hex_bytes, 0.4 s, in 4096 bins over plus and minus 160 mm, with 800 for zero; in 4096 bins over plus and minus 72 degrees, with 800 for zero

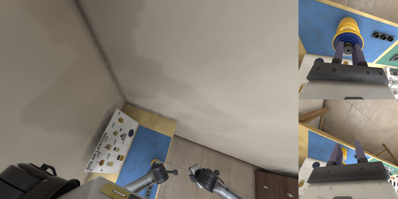R 277 805 -135, -1 100 0, 34 0 -94, 36. L 56 854 -116, 0 100 0, -29 0 -96, 27. Base. Camera 1014, 0 91 42, 100 0 0

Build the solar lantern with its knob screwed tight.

8008008008008008009E3802802822806806C81FED800800800
